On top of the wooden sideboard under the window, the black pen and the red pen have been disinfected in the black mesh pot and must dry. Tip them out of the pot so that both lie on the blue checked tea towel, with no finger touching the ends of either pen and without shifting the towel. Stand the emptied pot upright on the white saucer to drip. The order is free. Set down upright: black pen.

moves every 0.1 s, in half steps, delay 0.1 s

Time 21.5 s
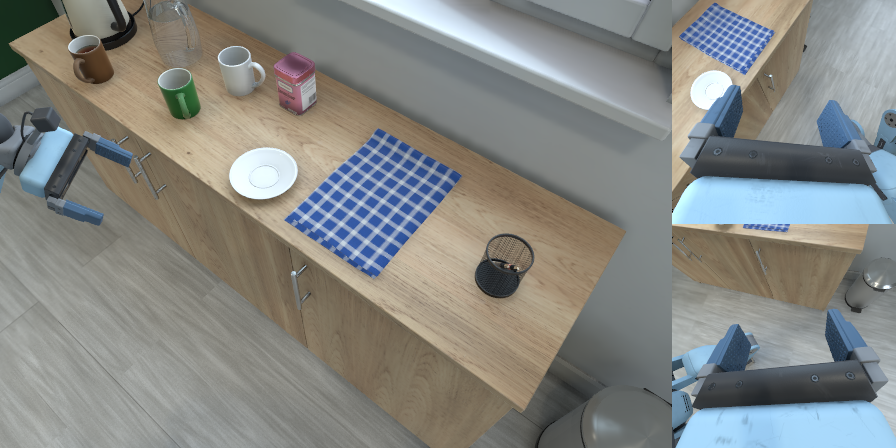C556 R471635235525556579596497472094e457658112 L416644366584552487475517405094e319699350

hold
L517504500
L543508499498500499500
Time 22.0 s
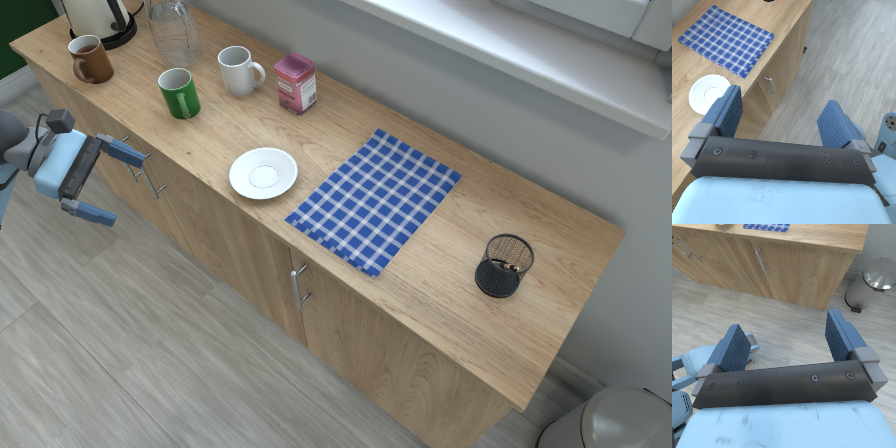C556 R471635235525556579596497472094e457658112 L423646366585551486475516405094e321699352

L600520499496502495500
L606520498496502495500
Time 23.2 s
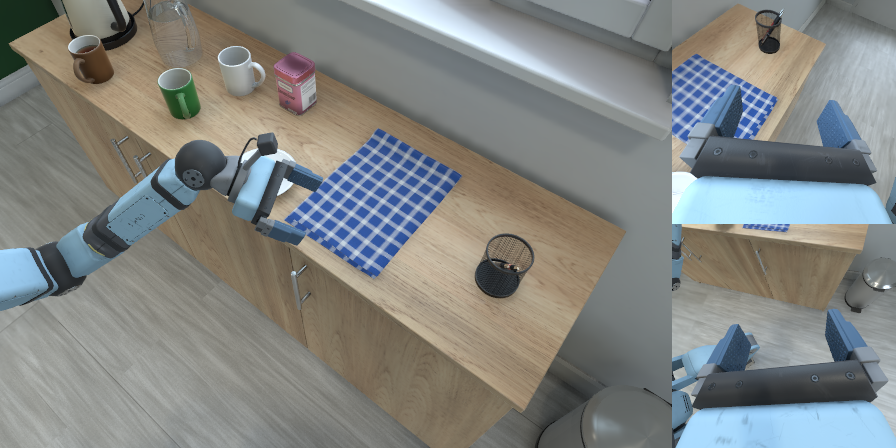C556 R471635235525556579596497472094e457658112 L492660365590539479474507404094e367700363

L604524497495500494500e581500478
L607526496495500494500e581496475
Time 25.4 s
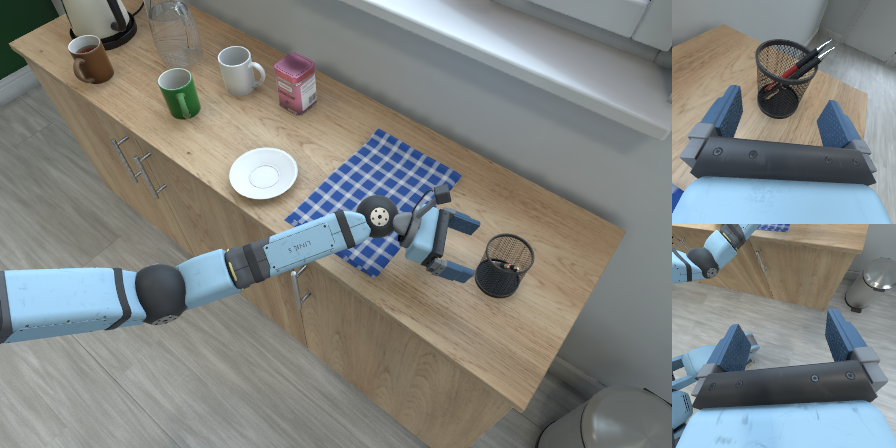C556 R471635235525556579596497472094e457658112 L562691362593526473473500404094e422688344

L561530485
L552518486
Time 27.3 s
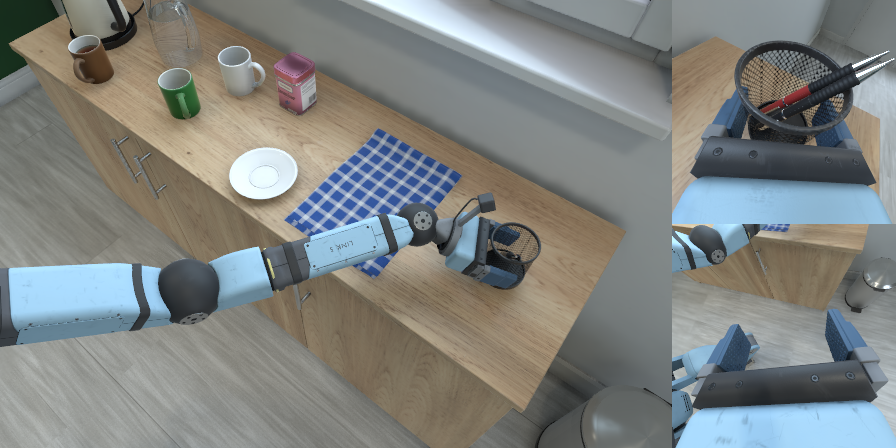C556 R471635235525556579596498472094e457658112 L577690358593526474473500404079e440673337

hold
L500496500494496505500
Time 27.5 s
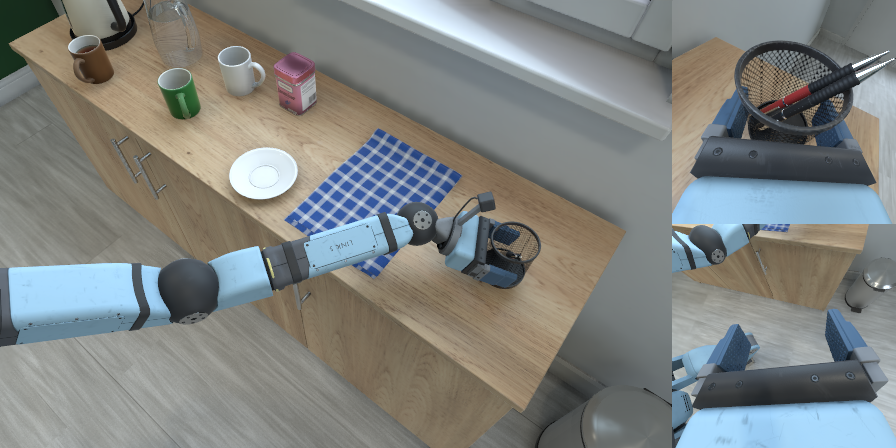C556 R471635235525556579596498472094e457658112 L577689358593526474473500404079e440673337

L496490502486494509500
L491486506479494515500
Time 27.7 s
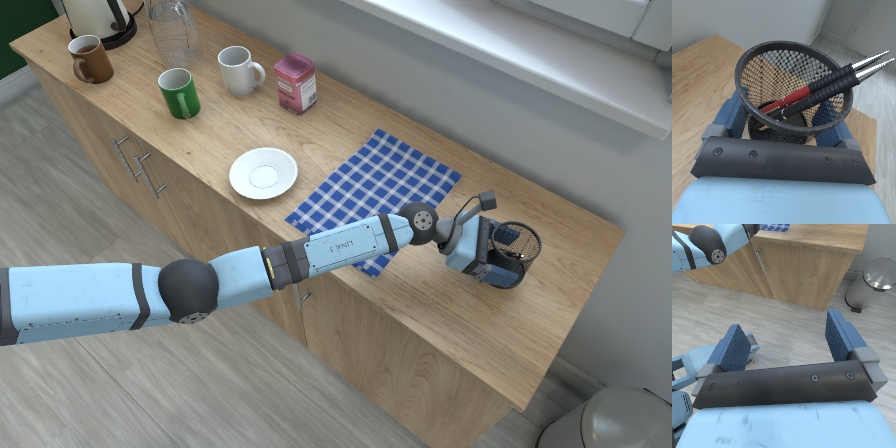C556 R471635235525556579596498472094e457658112 L577689358593527475475496403079e440673337

L487486511474492518500
L481484516473492520500
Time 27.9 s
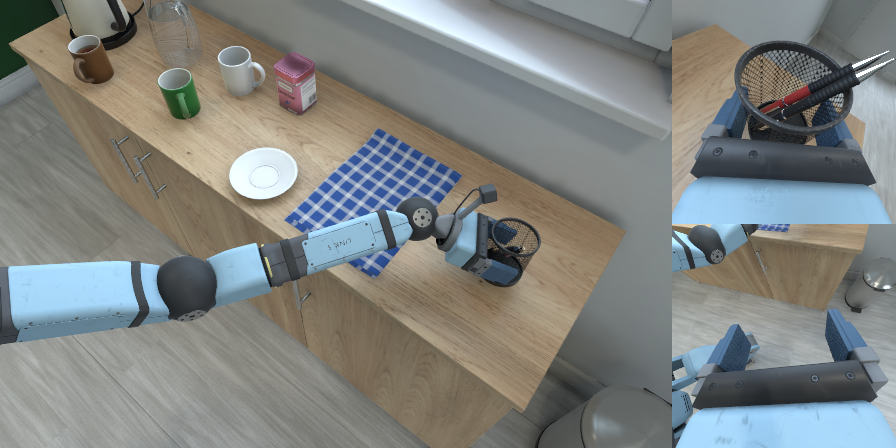C556 R471635235525556579596498472094e457658112 L576688359592531474478486404079e439674339

L472484522470492520500
L465486527470490520500
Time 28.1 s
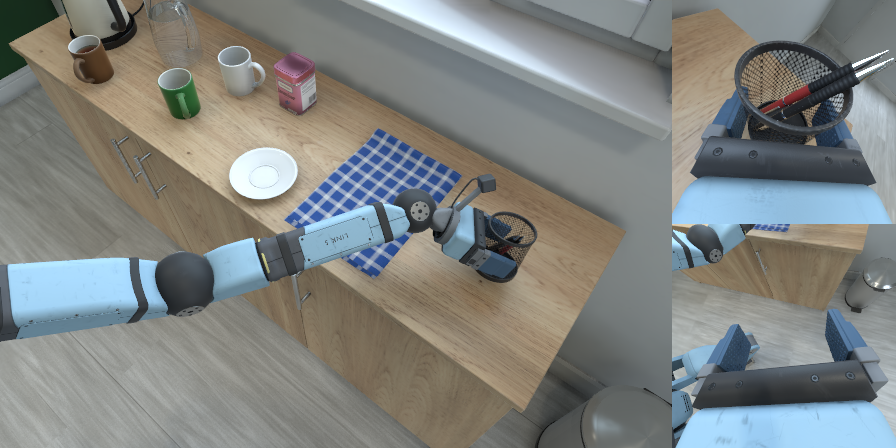C556 R471635235525556579596498472094e457658112 L573686361590535474483474405079e437674341

L460488530472490522500
L454490536470492520500
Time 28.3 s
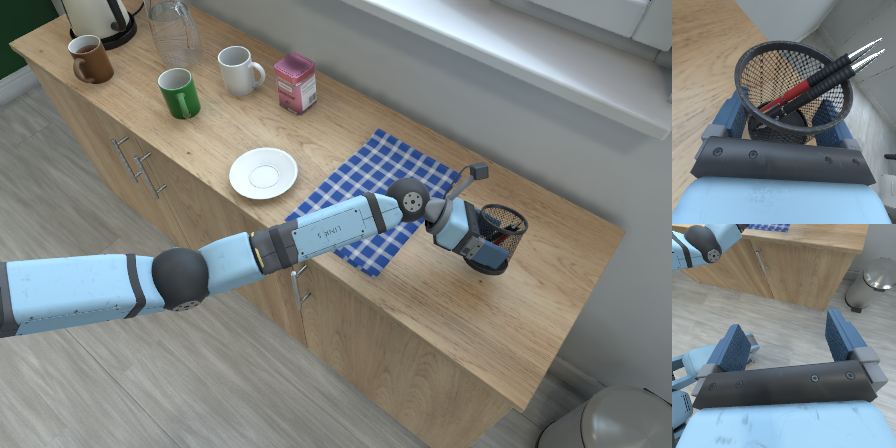C556 R471635235525556579596498472094e457658112 L569685364588539473489462408079e435675344

L450494541471492519500
L446500543471492519500e472514522
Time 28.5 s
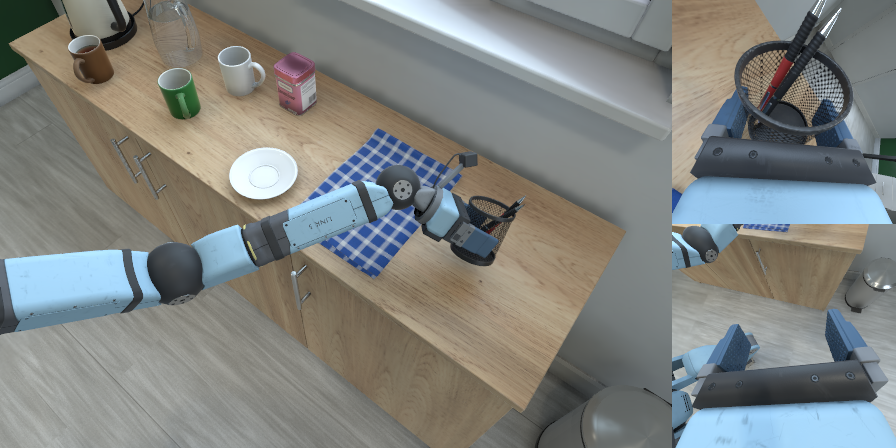C556 R471635235525556579596498472094e457658112 L564684368586543471495451413079e432677347

L446500543470492520500
L448502541472492522500
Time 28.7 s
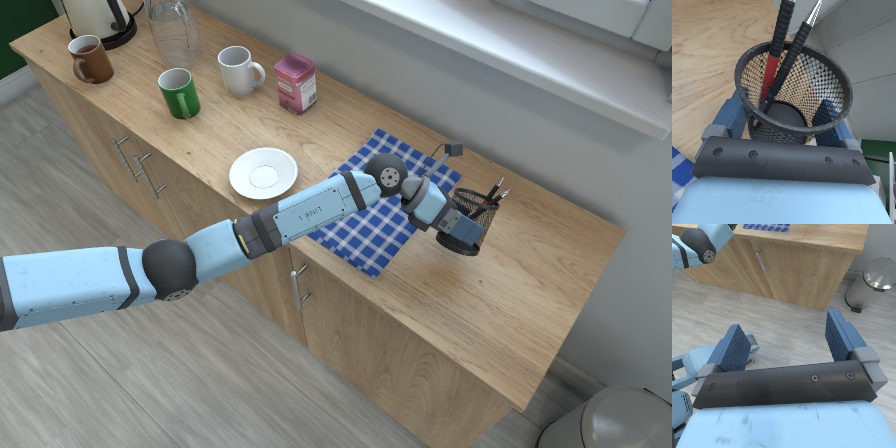C556 R471635235525556579596498472094e457658112 L558684373583546469502441419079e429678350

L446504543472490522500
L446506543470490520500
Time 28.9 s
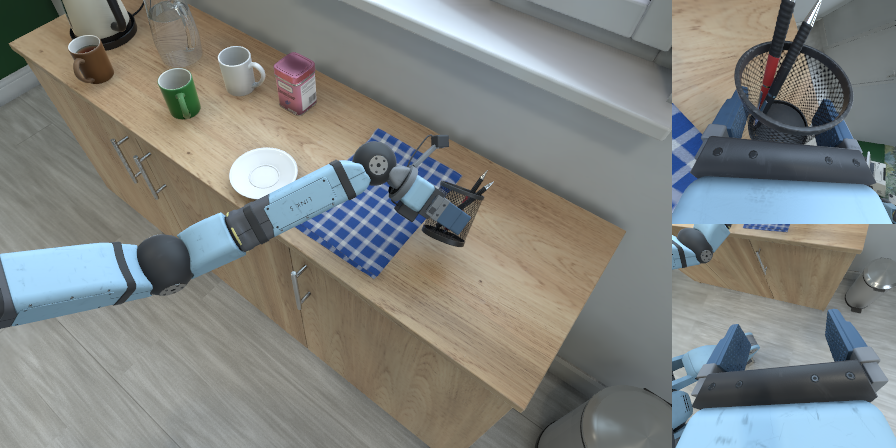C556 R471635235525556579596498472094e457658112 L552684378580549467510433426079e425679353

L446506543471492519500
L445508541473492520500
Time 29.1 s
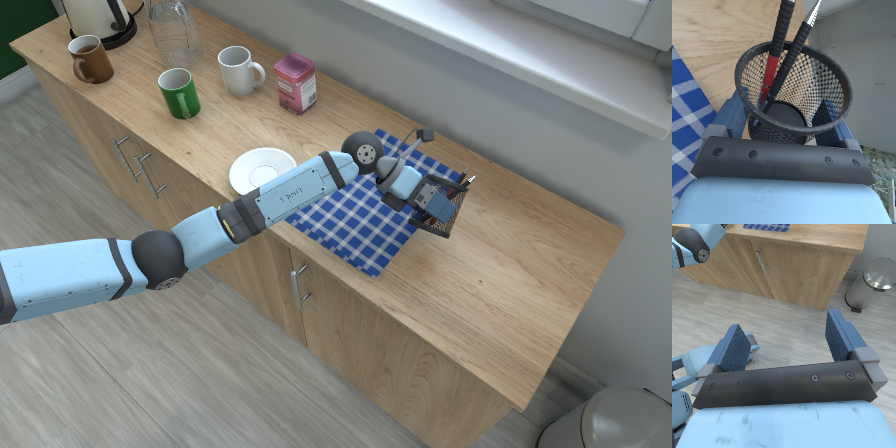C556 R471635235525556579596498472094e457658112 L546685382578551464518426435079e422680356

L445512541472492522500
L446516543470492520500e480504517
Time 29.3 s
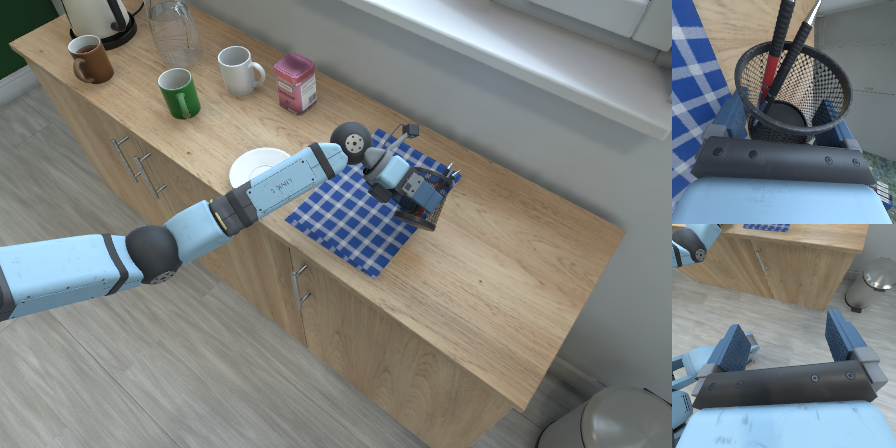C556 R471635235525556579596498472094e457658112 L540686387575553461526422444079e419680359

L448516541470490520500
L451520536472490522500
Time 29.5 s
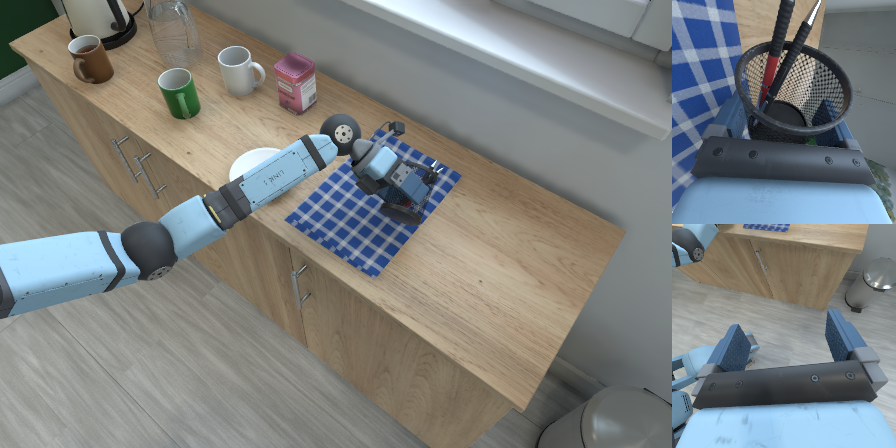C556 R471635235525556579596498472094e457658112 L534688392572554457534418454079e416681361

L455518534473492520500
L462516529472492522500
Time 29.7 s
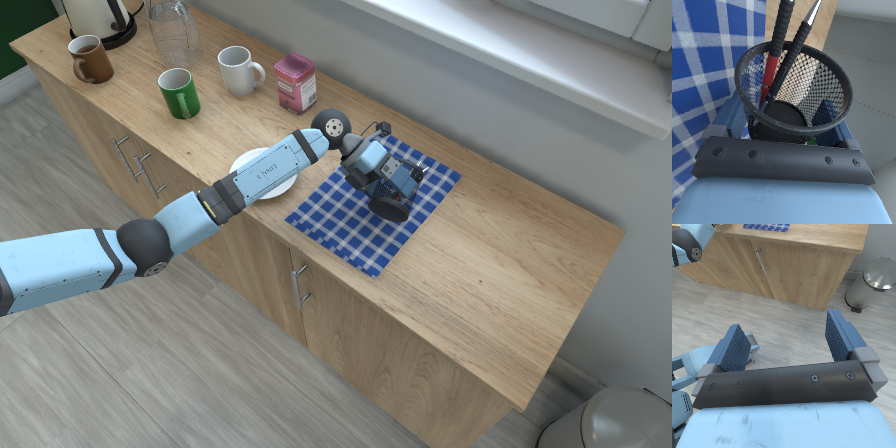C556 R471635235525556579596498472094e457658112 L528690396569555454543417465079e414681363

L469514522470492520500
L477508518471490519500
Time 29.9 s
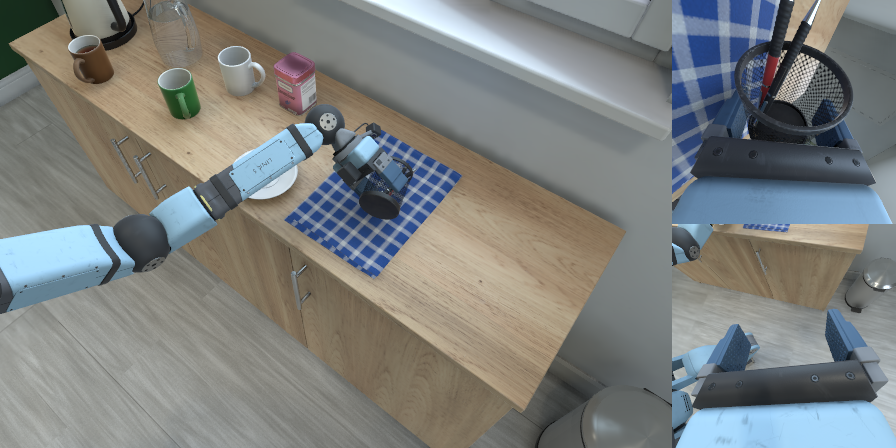C556 R471635235525556579596498472094e457658112 L524692398566555450551417476079e412681365

L481502513472490522500
L488498506472492522500
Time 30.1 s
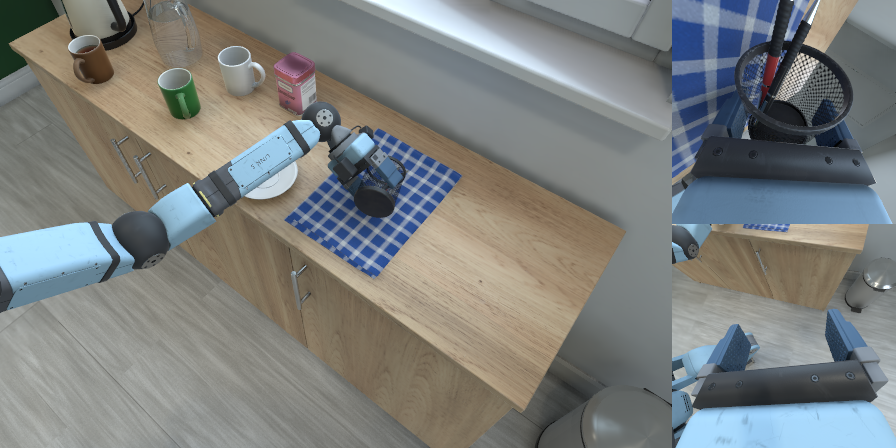C556 R471635235525556579596498472094e457658112 L522693400565554446557419487079e412680366

L494494501473492520500
L497492500473490520500
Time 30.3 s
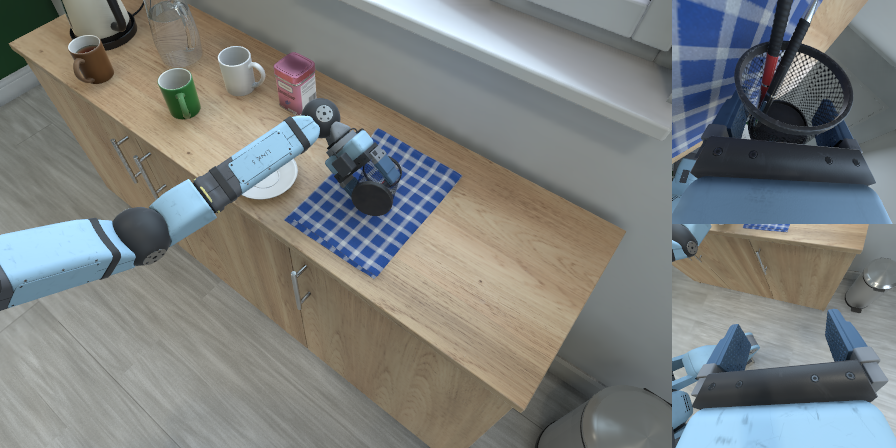C556 R471635235525556579596497472094e457658112 L521692401562553442564423498079e413678367

L498490496471492519500e518488496
L497490483474492518500e511500488
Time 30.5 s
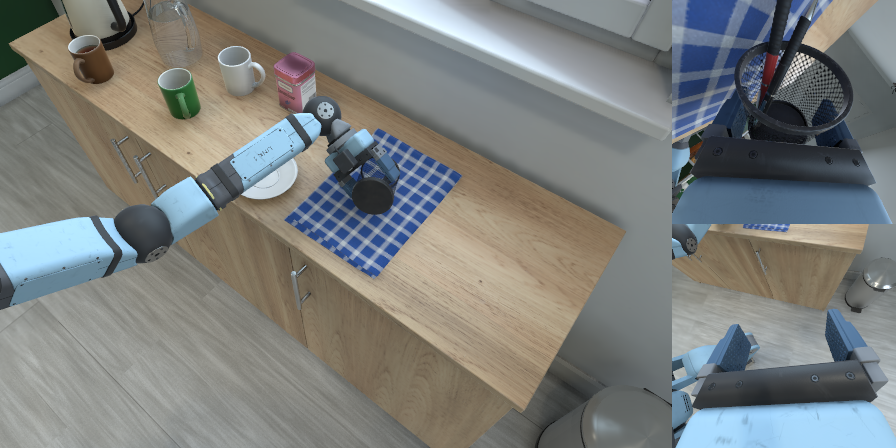C556 R471635235525556579596498472094e457658112 L521691401560552439570429508079e414677367

L495494466478494516500
L491496451488496509500
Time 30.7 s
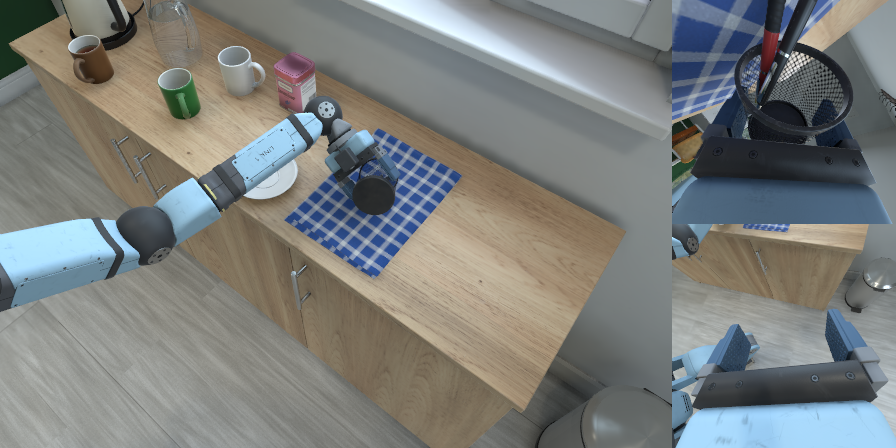C556 R471635235525556579596498472094e457658112 L520690398558550436574435517079e416676366

L488498442495498504500
L488498435
